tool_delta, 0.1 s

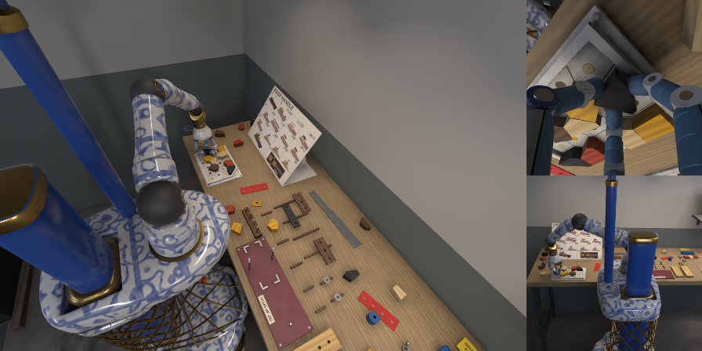R -250 807 898, 9 99 -5, 74 -3 67, 24, tips 0 -18 146, 19 11 146, -18 10 146. Base. Camera 842, 3 74 68, 100 -4 0

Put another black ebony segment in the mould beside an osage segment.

R500500500500500500485t500512495i483490491m516494493 B500500500
